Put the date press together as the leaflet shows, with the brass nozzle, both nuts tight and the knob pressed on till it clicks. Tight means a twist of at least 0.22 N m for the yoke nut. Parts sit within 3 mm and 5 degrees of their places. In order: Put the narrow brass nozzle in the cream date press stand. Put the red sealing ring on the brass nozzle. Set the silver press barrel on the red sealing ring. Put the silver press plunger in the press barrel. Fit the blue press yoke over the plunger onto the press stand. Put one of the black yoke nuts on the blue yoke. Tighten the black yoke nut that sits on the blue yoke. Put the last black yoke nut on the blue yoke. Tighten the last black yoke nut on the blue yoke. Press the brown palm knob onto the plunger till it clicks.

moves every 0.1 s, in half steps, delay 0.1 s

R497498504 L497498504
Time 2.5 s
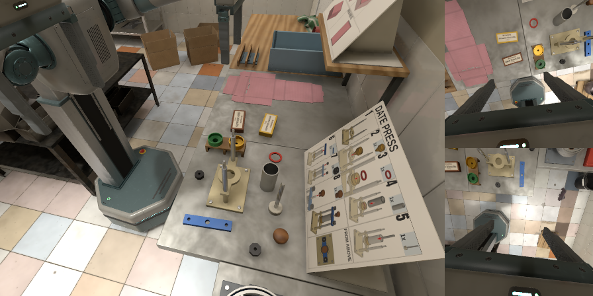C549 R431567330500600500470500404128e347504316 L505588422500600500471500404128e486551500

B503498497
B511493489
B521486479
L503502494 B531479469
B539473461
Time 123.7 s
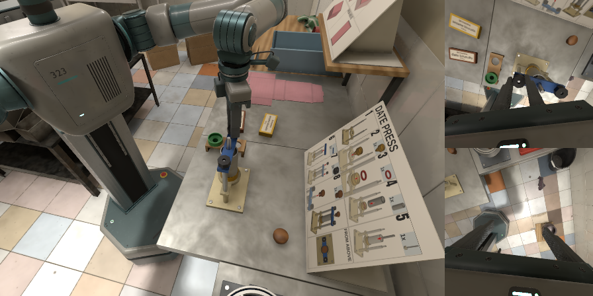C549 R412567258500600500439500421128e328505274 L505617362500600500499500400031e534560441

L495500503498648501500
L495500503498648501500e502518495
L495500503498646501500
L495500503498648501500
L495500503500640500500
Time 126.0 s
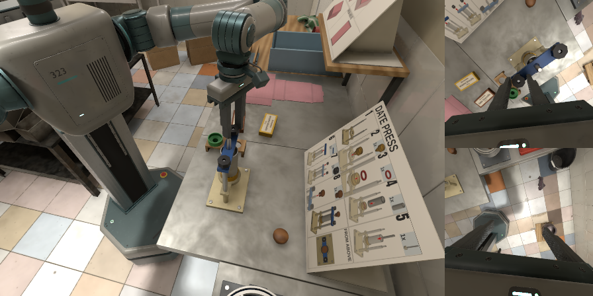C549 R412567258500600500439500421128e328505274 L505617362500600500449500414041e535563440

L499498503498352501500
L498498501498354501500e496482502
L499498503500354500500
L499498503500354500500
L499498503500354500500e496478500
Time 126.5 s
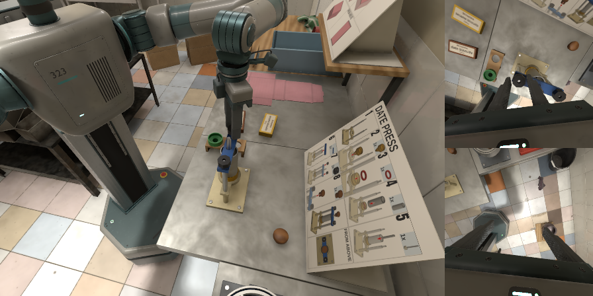C549 R412567258500600500439500421128e328505274 L505617362500600500540500408041e534560441

L498498501500354500500
L499498503500352500500
L498498501499352498500e496476500
L499498503499352498500
L499498503500354500500
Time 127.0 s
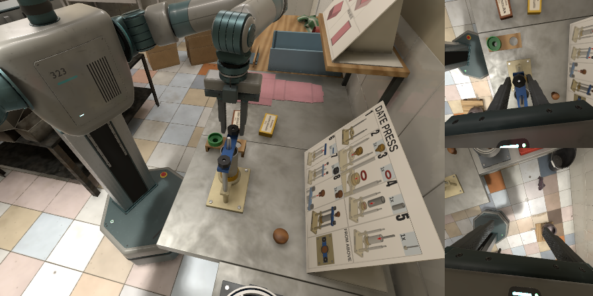C549 R412567258500600500439500421128e328505274 L505617362500600500600500499041e533554442

L499498503498354501500e494476501
L499498503500362500500
L499498503500400500500
L496500502500450500482
L499500503500514500500
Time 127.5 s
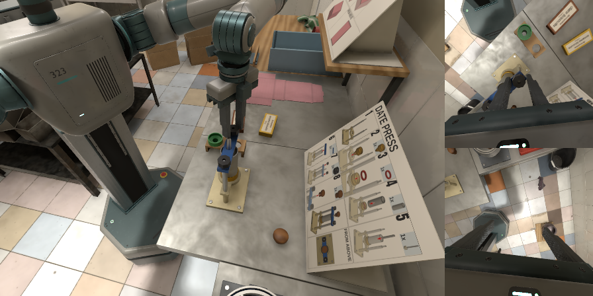C549 R412567258500600500439500421128e328505274 L505617362500600500568500573032e532550442

L498498501500564500500
L498498501500604500500
L498498501498628501500e504520500
L498498501498642501500
L496498502498646501500
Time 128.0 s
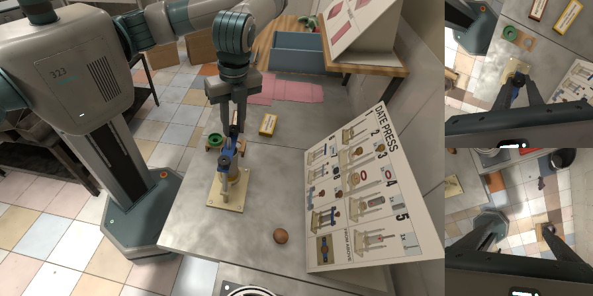C549 R412567258500600500439500421128e328505274 L505617362500600500597500525031e533553442

L496498502498646501500
L496498502498646501500e504524495
L496498502498646501500
L496498502500648500500
L496498502500648500500e503522494
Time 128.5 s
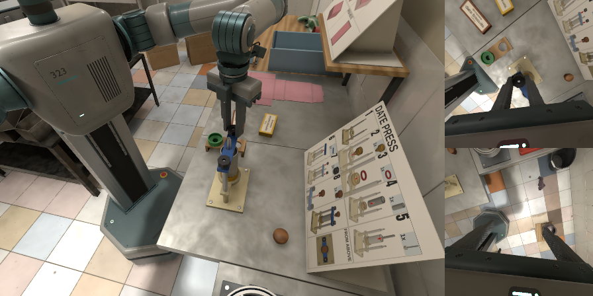C549 R412567258500600500439500421128e328505274 L505617362500600500562500422031e534558441

L496498502500648500500
L496498502500646500500
L496498502500646500500e502522492
L496498502500646500500
L496498502500640500500
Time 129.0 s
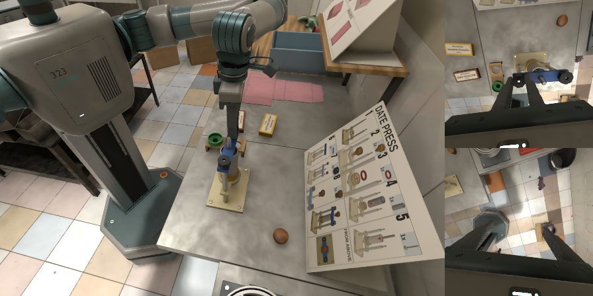C549 R412567258500600500439500421128e328505274 L505617362500600500464500407031e535563441

L496498502500602500500
hold
hold
L497498504500506500500
hold
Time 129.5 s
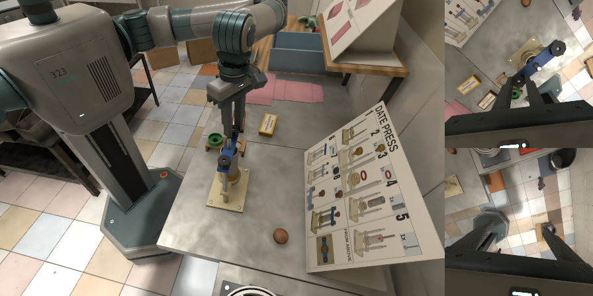C549 R412567258500600500439500421128e328505274 L505617362500600499427500432031e535565440

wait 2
L496498502500500500500
L496498502500502500500
L496498502500510500500e499494498
L497498504500518500500
L497498504500524500500
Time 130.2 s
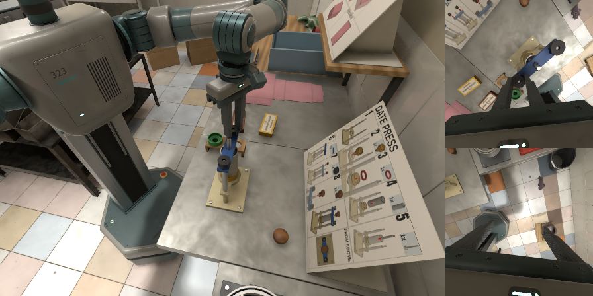C549 R412567258500600500439500421128e328505274 L505617362500600499424499435031e535565440

L497498504500526500500
L497498504500526500500
L497498504500526500500
L497498504500526500500
L497498504500528500500
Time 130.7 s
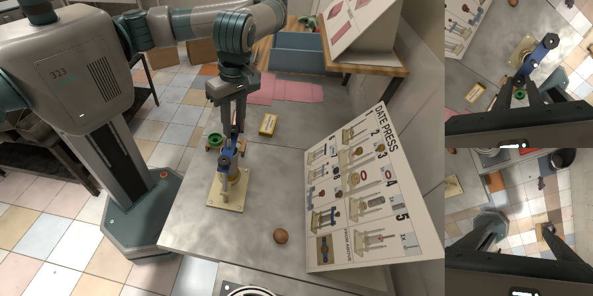C549 R412567258500600500439500421128e328505274 L505617362500600499415499448031e535565440

L497498504500528500500
L497498504500528500500
L497498504502528499500
L497498504502526499500
L497498504500522500500
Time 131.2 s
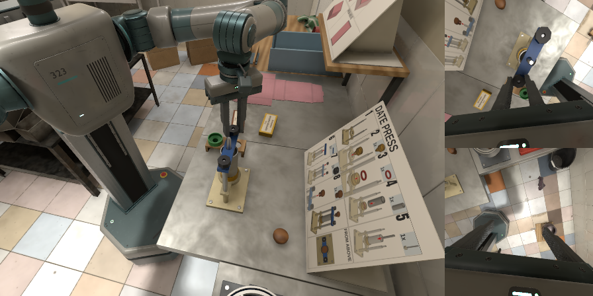C549 R412567258500600500439500421128e328505274 L505617362500600500406499465031e535566440

L497498504500518500500
L497498504500514500500
L497498504500512500500
L499498503500498500500
hold
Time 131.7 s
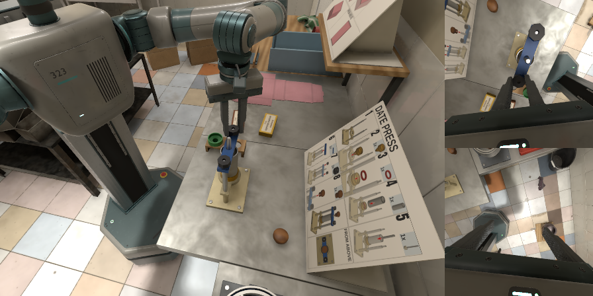C549 R412567258500600500439500421128e328505274 L505617362500600500403499477031e535567440

hold
hold
hold
L499498503500498500517
hold
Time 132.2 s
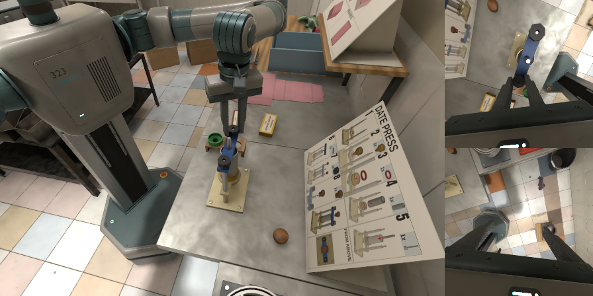C549 R412567258500600500439500421128e328505274 L505617362500600500403500475031e535567440

hold
hold
L499496503
L498478501
L500456500500498500500
L512434489500490500500e491442489
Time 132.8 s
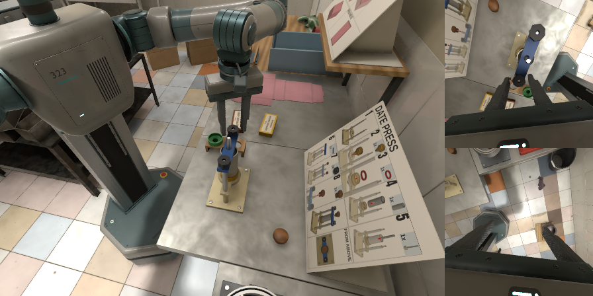C549 R412567258500600500439500421128e328505274 L505614362500600500403500474048e535565439

L526424472500482500500e489428483
L548436446500474500500e488438466
L565462423500472500500
L571504409500472500500
L567542402499472498512
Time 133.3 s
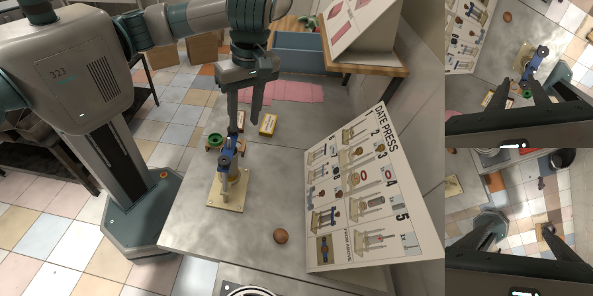C549 R412567258500600500439500421128e328505274 L515604350499600500409499459048e533555431

L556574403499472498500
L547590408498470496500
L542600411498470496500
L539604413498472496500
L539606413499472498500
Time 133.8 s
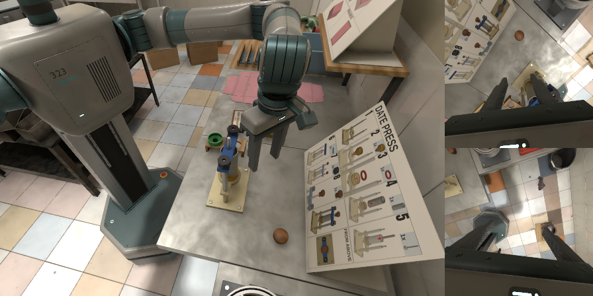C549 R412567258500600500439500421128e328505274 L524619333499600501418500443060e531562418

L537608413499472498500
L538608415499470498500
L538608415498470496500
L535606419496472497500
L532602425496472497500
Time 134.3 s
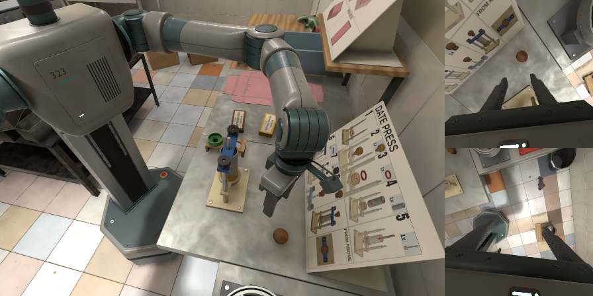C549 R412567258500600500439500421128e328505274 L533643313499600501433500426060e525576397

L524586444498472496500
L516568464498472496500
L508542482
hold
L500506500499496498500
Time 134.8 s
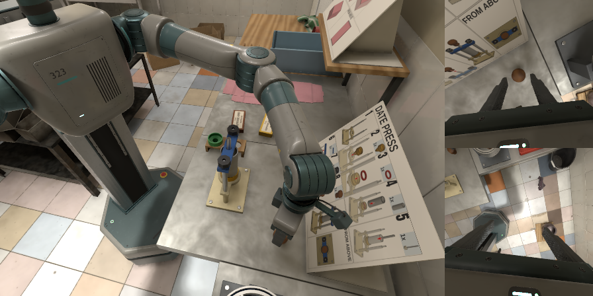C549 R412567258500600500439500421128e328505274 L536656304500600500445500416060e520583388

hold
L499500503
hold
hold
hold
L500496504
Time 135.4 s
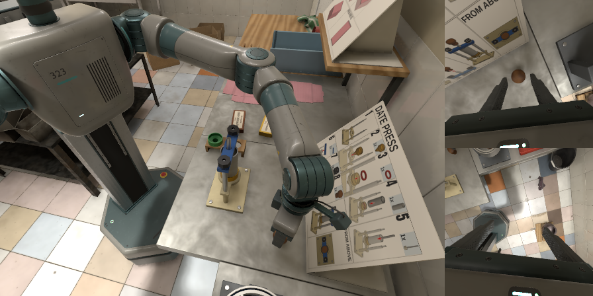C549 R412567258500600500439500421128e328505274 L536657304500600500446500416060e519584388

hold
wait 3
L500510504498500501500
L500522504
L500538504
L500546504
